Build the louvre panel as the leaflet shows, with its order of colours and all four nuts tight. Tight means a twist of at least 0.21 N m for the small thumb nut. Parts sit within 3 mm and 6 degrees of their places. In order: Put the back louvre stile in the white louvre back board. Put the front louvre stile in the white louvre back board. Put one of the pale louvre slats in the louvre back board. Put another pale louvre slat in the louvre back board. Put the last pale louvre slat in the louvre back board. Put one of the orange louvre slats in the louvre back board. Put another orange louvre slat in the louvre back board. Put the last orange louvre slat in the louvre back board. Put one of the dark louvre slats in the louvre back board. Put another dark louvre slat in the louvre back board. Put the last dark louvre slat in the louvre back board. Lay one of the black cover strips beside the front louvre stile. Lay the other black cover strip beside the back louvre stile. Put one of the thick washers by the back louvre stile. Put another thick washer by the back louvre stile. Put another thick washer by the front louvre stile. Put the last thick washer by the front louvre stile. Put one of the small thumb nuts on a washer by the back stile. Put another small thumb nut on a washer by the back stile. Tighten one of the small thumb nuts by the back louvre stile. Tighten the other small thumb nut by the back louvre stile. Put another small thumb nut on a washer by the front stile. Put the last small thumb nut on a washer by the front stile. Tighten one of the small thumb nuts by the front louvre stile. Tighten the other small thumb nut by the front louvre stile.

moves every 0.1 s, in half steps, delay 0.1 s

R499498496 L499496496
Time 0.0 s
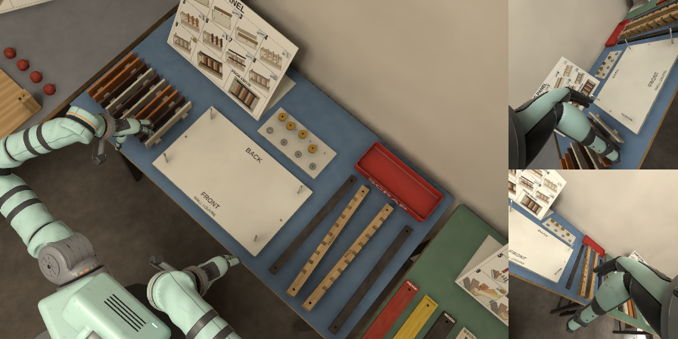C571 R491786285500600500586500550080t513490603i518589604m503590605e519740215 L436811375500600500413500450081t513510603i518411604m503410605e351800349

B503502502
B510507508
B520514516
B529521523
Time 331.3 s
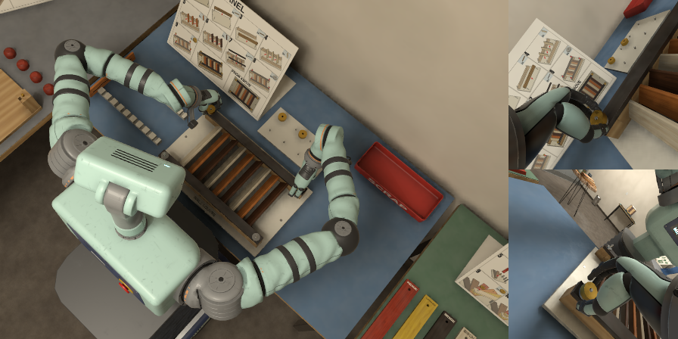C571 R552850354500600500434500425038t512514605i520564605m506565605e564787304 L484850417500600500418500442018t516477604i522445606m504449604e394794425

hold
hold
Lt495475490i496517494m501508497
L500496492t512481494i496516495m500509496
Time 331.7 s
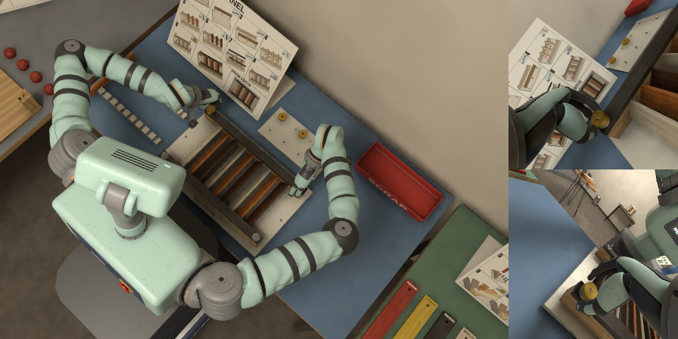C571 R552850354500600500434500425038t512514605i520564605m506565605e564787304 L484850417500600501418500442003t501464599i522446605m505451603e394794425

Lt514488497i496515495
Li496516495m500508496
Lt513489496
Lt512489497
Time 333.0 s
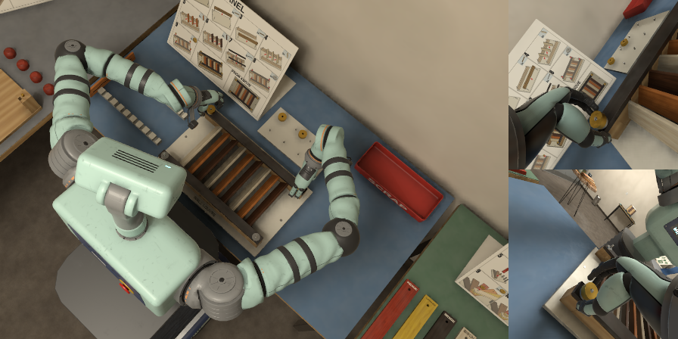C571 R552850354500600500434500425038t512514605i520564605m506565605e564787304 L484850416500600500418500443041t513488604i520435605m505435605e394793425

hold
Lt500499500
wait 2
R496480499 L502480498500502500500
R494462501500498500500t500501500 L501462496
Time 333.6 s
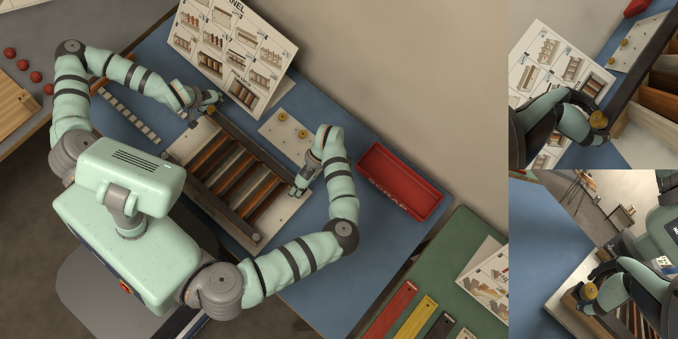C571 R552850354500600500434500425038t512514605i520564605m506565605e564787304 L484850416500600500418500442038t513486604i520435605m505435605e394793425

R497452505500488500500t500505500i500498500m499498500 L501456496
R498452511500476500500t500501500i500499500m500499500 L500458498
R500470520500458500500m500499500 L498474498
R502488530500440500500 L500490498
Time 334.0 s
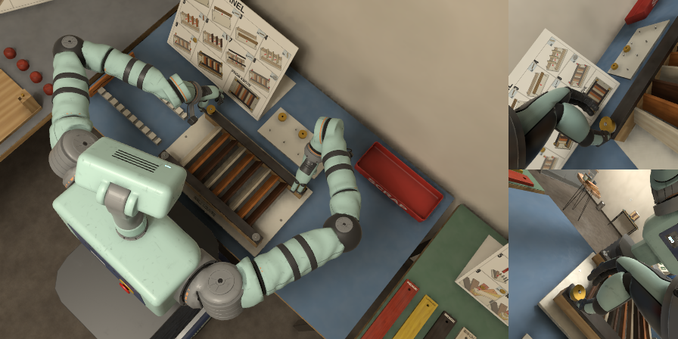C571 R552841356500600500442500419034t513516605i520563605m505564605e563780307 L484842416500600500418500443038t513486604i520435605m505435605e394789426

R503496534500432500500
R503498536500428498500
R503496534500428498500
R503496534502428500500
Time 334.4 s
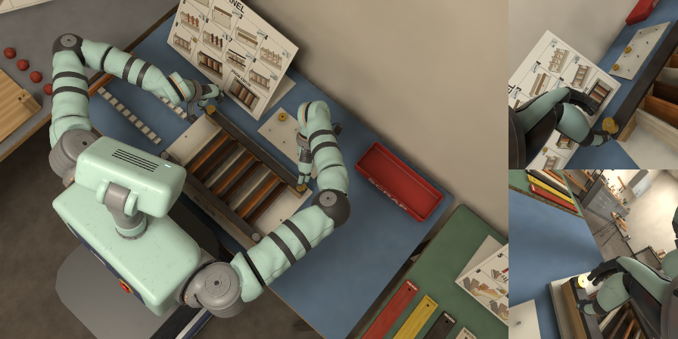C571 R553840364500600500488500401036t512515605i520563605m506564605e555772319 L484841416500600500418500443038t513486604i520435605m505435605e394788426

R505496534502428500500
R505498534502428498500
R503498536502428500500
R504498540500428500500e486494511
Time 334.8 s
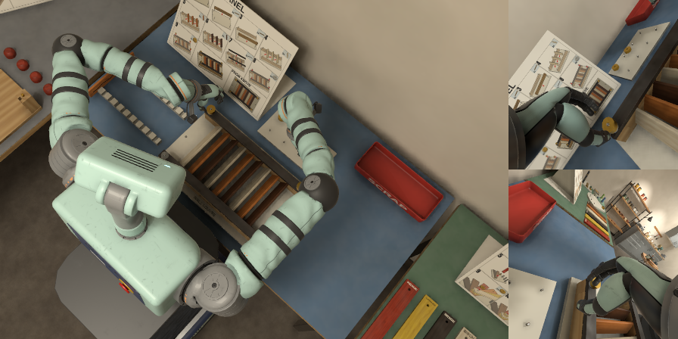C571 R554840372500600500543500410036t512515605i520563605m506564605e548767326 L484841416500600500418500443038t513486604i520435605m505435605e394788426

R504498550502428500500
R506496558502428500500
R508496568502428500500
R509502574502430500500
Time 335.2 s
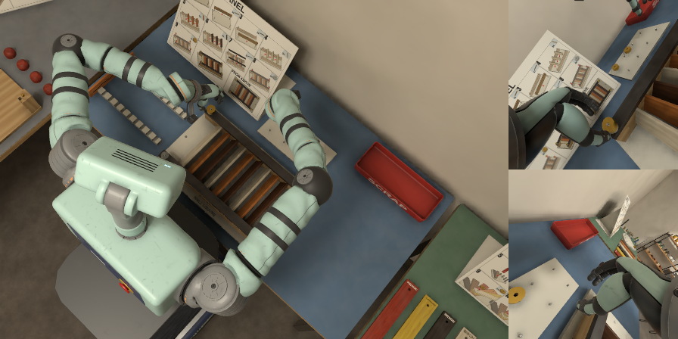C571 R555840383500600499584500446036t512515605i520563605m506564605e545765329 L484841416500600500418500443038t513486604i520435605m505435605e394788426

R509516576502432500500
R508532568504440501500
R505554546504460501500
R502568522504480499500
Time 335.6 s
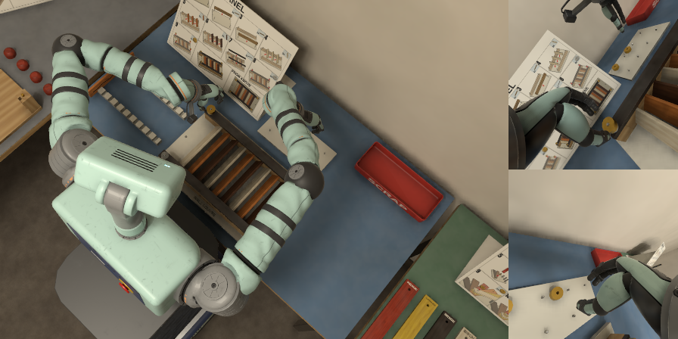C571 R556844400500600498600500494036t512515605i520563605m506564605e541770333 L484841416500600500418500443038t513486604i520435605m505435605e394788426

R501558506504492499500
R500542498
R499522496
hold
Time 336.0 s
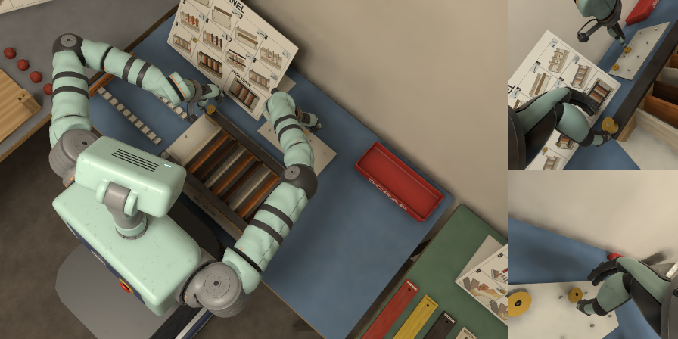C571 R557856403500600499600500504036t512515605i520563605m506564605e539780335 L484841416500600500418500443038t513486604i520435605m505435605e394788426

hold
hold
R501512496
R503524495
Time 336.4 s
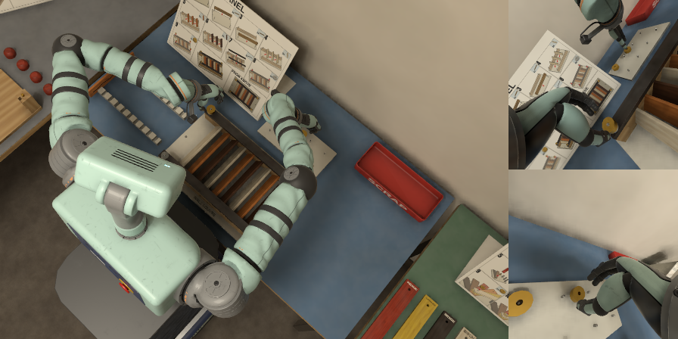C571 R557858403500600500600500503036t512515605i520563605m506564605e539781335 L484841416500600500418500443038t513486604i520435605m505435605e394788426

R503528495
R501528496
R499524496
R500512498
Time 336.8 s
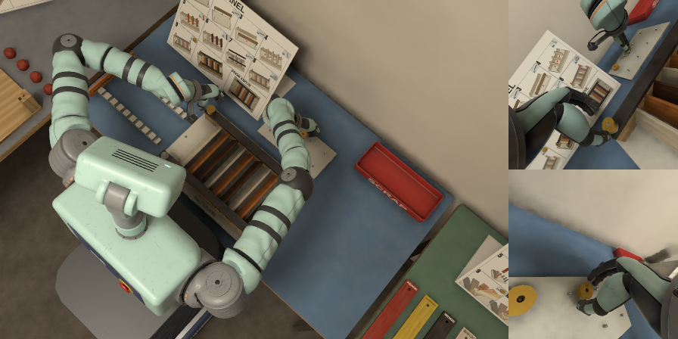C571 R557865403500600500600500503036t512515605i520563605m506564605e538786335 L484841416500600500418500443038t513486604i520435605m505435605e394788426

R499504496
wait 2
Rt500503500i500498500m500497500
Rt500505500i500495500m500495500
hold
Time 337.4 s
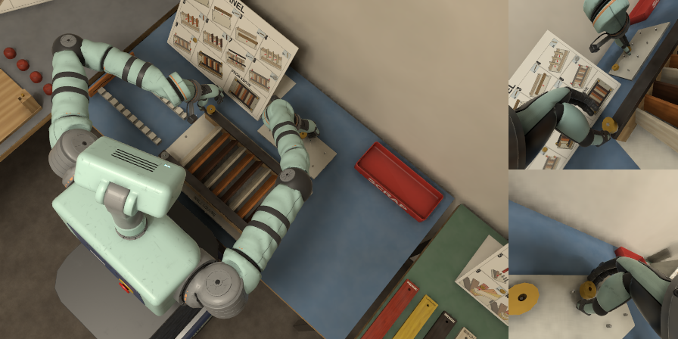C571 R557866403500600500600500503034t513515605i520562605m506562605e538788335 L484841416500600500418500443038t513486604i520435605m505435605e394788426

Rt500505500i500496500m500495500
Rt500505500i500496500m500495500
Rt500505500i500496500m500495500
Rt500505500i500496500m500495500
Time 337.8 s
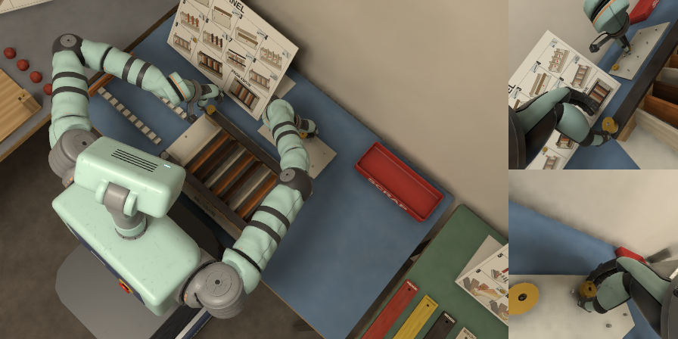C571 R557866403500600500600500503024t513520605i520557605m506556605e538787335 L484841416500600500418500443038t513486604i520435605m505435605e394788426

Rt500501500m499500500
Rt500507498i499499499m500498499
Rt501512497i499497499m500496498
Rt501516495i499495498m500494497
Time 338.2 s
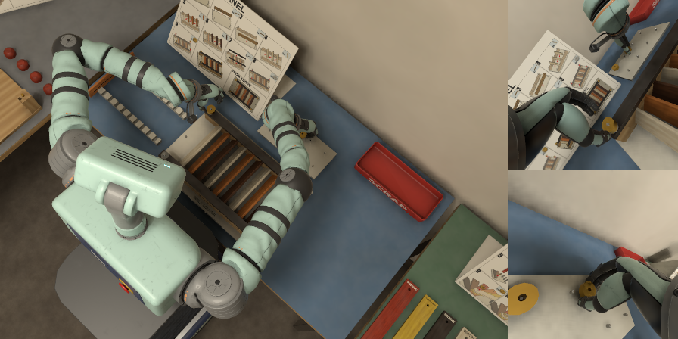C571 R557866403500600500600500503022t513520605i520556605m505555605e538787335 L484841416500600500418500443038t513486604i520435605m505435605e394788426

Rt501514496
Rt500511497m500494498
Rt500508498i499495499m500495499
hold
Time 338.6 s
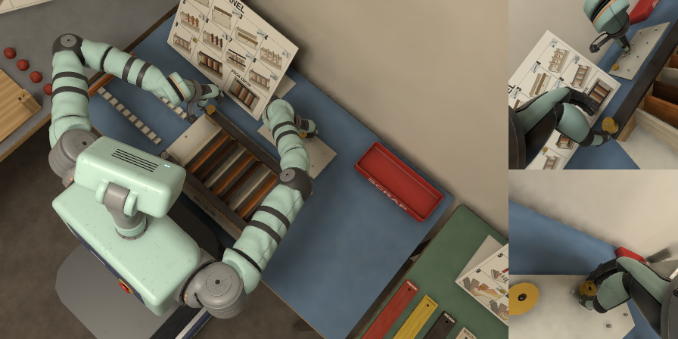C571 R557866403500600500600500503020t513523604i520556605m506555605e538788335 L484841416500600500418500443038t513486604i520435605m505435605e394788426

R500496498
R500488498t500509498
R499478496
R501466496
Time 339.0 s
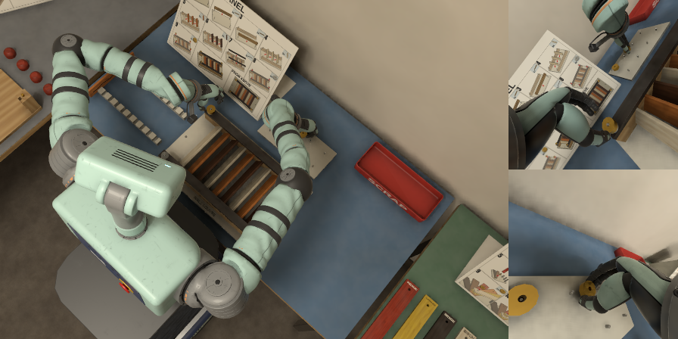C571 R557865403500600500600500503021t513522604i520556605m506555605e538787335 L484841416500600500418500443038t513486604i520435605m505435605e394788426

R502452498e511478494
R499432496
R499418494
R495416485500506502500t500511498i500495499
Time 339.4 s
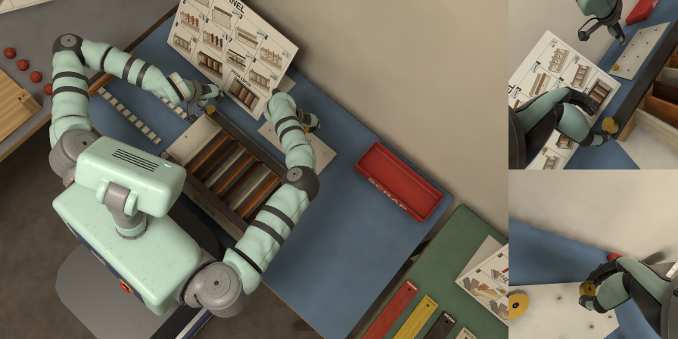C571 R557853403500600500600500503021t513522604i520556605m506554605e541780334 L484841416500600500418500443038t513486604i520435605m505435605e394788426

R488424470500514502500t500512497i500494498m499494497
R477450446500524500500t500513496i499493498
R466476425498532500500
R463490418498536500500m500494498
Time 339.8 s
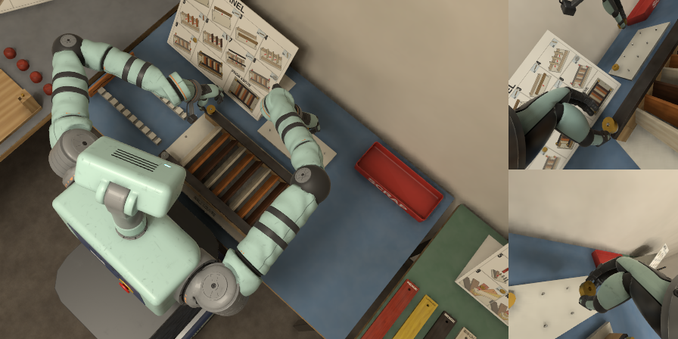C571 R553840395500600501600500490020t513522604i520555605m505554605e544767330 L484841416500600500418500443038t513486604i520435605m505435605e394788426

R462496414498538500500t501513497
R462498414498538500500
R462498414498540502500e518496480
R462498414496540503500e522504477
